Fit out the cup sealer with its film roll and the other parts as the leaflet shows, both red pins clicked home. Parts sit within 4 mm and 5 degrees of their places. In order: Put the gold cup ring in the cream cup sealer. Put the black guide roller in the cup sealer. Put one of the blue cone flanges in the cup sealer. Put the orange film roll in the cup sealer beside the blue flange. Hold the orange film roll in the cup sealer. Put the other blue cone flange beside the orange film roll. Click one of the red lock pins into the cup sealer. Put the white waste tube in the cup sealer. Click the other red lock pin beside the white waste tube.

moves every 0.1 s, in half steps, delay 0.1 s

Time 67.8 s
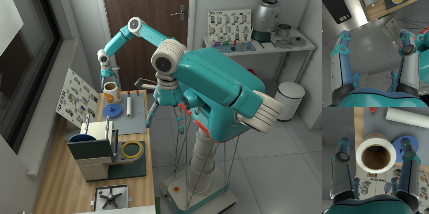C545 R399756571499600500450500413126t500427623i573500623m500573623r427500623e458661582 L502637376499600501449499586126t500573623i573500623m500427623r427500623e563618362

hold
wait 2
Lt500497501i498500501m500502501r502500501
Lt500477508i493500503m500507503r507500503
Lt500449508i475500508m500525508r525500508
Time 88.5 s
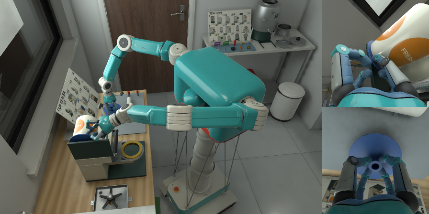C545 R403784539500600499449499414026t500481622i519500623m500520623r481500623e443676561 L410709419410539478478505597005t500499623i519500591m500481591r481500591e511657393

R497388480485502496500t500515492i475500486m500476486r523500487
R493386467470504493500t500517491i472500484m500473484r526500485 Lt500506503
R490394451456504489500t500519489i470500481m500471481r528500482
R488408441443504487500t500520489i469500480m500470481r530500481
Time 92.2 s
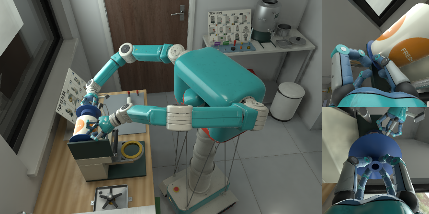C545 R396722469511497401429430494025t500481622i519500623m500519623r481500622e443691559 L411709419410539478478505597006t500500623i519500591m500481591r481500591e511657393

R501498471498500500500
R505498444
R505498442
R503498459
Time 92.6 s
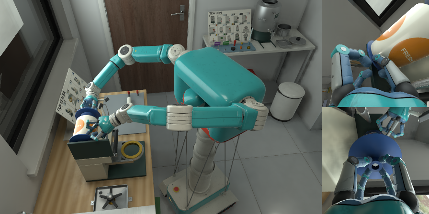C545 R397722461511496401429429495025t500481622i519500623m500519623r481500622e442692556 L411709419410539478478505598006t500500623i519500591m500481591r481500591e511657393

R502500473
R500500478
R502498475 Lt500506503
R502498473
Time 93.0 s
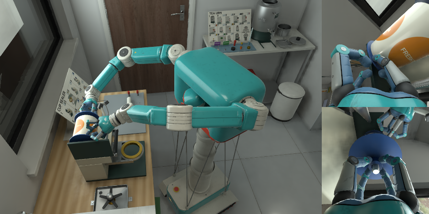C545 R398723456511497401429429495025t500481622i519500623m500519623r481500622e441693552 L411709419410539478478505597005t500499623i519500591m500481591r481500591e511657393

R499498484 L497512494
hold
hold
L495514495
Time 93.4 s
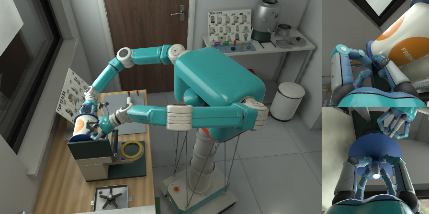C545 R398723454511497401429429495025t500481622i519500623m500519623r481500622e441694550 L411709419410539478478505597006t500500623i519500591m500481591r481500591e511657393

Lt500506503
hold
hold
R498500498
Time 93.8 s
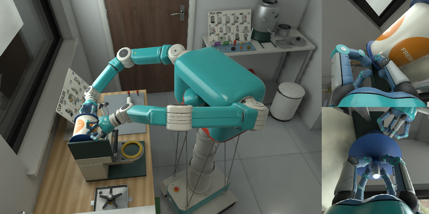C545 R398723454511497401429429495025t500481622i519500623m500519623r481500622e441694550 L410709419410539478478505597005t500499623i519500591m500481591r481500591e511657393

hold
Lt500507503
hold
hold
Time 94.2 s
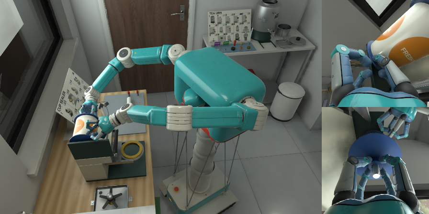C545 R398723454511497401429429495025t500481622i519500623m500519623r481500622e441694551 L410709419410539478478505597006t500500623i519500591m500481591r481500591e511657393

hold
Lt500506504
hold
R498500498t500514493i477501488m501478488r521501489
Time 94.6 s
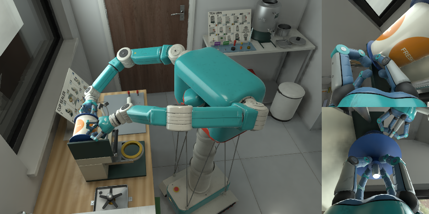C545 R398723454511497401429429495025t500481622i519500623m500519623r481500622e441694551 L410709419410539478478505597006t500500623i519500591m500481591r481500591e511657393

Rt500504498i493500497m500493497r507500497
Rt500499500i501500500m500501500r499500500
Rt500498500i502500500m500502500r498500500
Rt500497500i503500500m500503500r497500500
Rt500496500i505500500m500505500r496500500
Rt500494500i506500500m500506500r494500500
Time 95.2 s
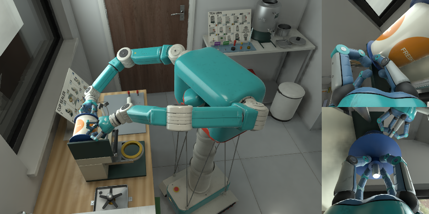C545 R398723454511496401429429495031t500478622i522500623m500522623r478500622e441694551 L411709419410539478478505597006t500500623i519500591m500481591r481500591e511657393

Rt500496501
Rr497500501
Rm500501500
hold
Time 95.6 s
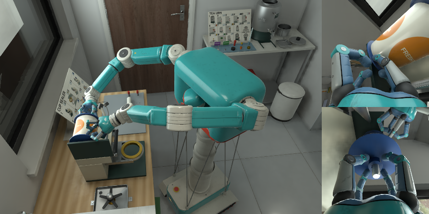C545 R398723454511496401429429495042t500473623i528500623m500528623r472500623e441694550 L411709419410539478478505597006t500500623i519500591m500481591r481500591e511657393

hold
R493498530t500505500i494500500m500495500r505500500 L506496499
R490498562 L514478502
R492500588503498506500m500495500 L525456506
R503502603504494512500t500505498i492500497m500493498r508500497 L537444504t500497498
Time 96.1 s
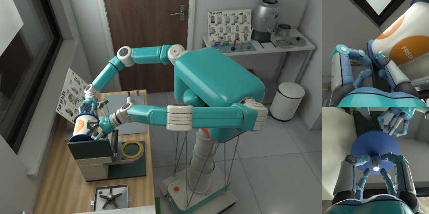C545 R396723460511497401429430495035t500476623i524500624m500525623r475500623e442693555 L412708418411540478478505597011t500505626i519500591m500481591r481500591e512655392

R508506610507490517500t500501500i499500500m500499500r501500500 L547442492t500495497
R508512614512486522500i501500500 L551444478t500495497
R511516616515484528500t500498501 L550454459e543450454
R517520615515482530500 L546468444e545462450
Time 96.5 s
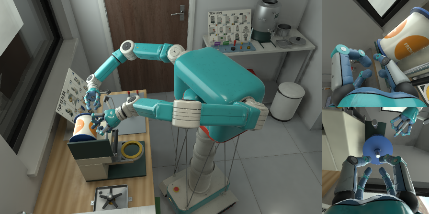C545 R397725483517504402439422486029t500479623i521500623m500521623r479500623e445689566 L421696416411540478478505597007t500501624i519500591m500481591r481500591e518644386

R523526614516478536500 L540482433500500498500e544476444
R526530611519476540500 L535490427e543486442
R529536607521474543500 L531496428e542494445
R533542604523474545500 L529498430e541496451
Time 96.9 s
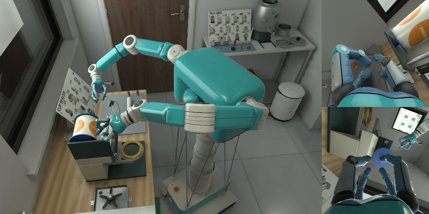C545 R402731508528523407464412467031t500478623i522500623m500522623r478500623e449684574 L429692402411540478478505598006t500500623i519500591m500481591r481500591e527638374

R535542606524472547500 L525496441
R535542602522472547500 L520496458500500498500
R535544602522472547500 L511498478
R535544602524474547500
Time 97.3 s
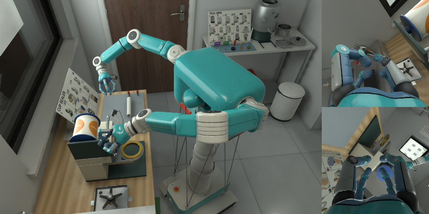C545 R410742531533550420503414448031t500478623i522500623m500522623r478500623e455679582 L434692390411541478479505598006t500500623i519500591m500481591r481500591e535637365

R537542603524474547500
R537542601524472547500
R537542601524472547500
R537544601523474545500
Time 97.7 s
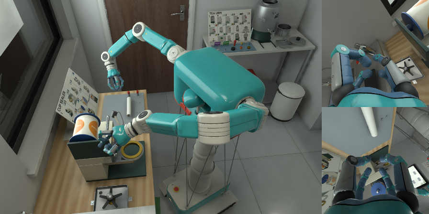C545 R418753553525574437542433438031t500478623i522500623m500522623r478500623e464672590 L435692389412541478478505598006t500500623i519500591m500481591r481500591e535637365

R536546599522474545500
R535552592521476541500
R524560571515482530500
R512568551509488519500
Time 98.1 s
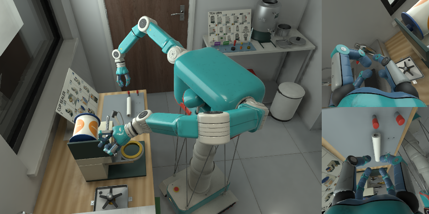C545 R425764575509589455571463440031t500478623i522500623m500522623r478500623e472665596 L435692389411541478478505598006t500500623i519500591m500481591r481500591e535637365

R504562528
R502546512
R501524504500500502500
hold
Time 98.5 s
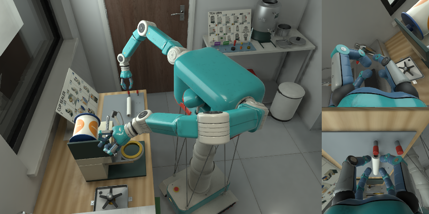C545 R427777582504591459577471443031t500478623i522500623m500522623r478500623e470672595 L434692389412541478478505598006t500500623i519500591m500481591r481500591e535637365

hold
hold
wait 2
R502496502
R504496501
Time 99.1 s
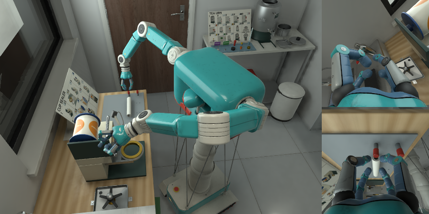C545 R427778582503591459577472443031t500478623i522500623m500522623r478500623e470673595 L435692389412541478478505598006t500500623i519500591m500481591r481500591e535637365

R504496501
hold
hold
hold
R500516500
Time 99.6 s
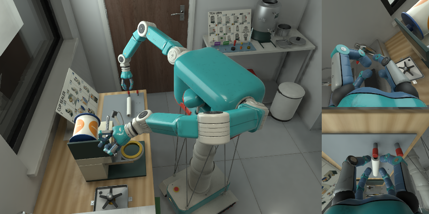C545 R427778582503591459577472443031t500478623i522500623m500522623r478500623e470672596 L435692389412541478478505598006t500500623i519500591m500481591r481500591e535637365

R500534500502502500500e487526492
R500538500e480532489
R498532500
R500518500
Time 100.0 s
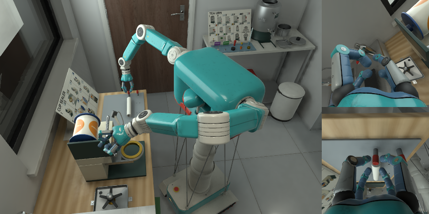C545 R427785582503592460576472442031t500478623i522500623m500522623r478500623e468676594 L434692389412541478478505598006t500500623i519500591m500481591r481500591e535637365

R502504502
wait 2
Rt500505500i496500500m500496500r505500500
Ri495500500m500495500
Rt500505500r506500500
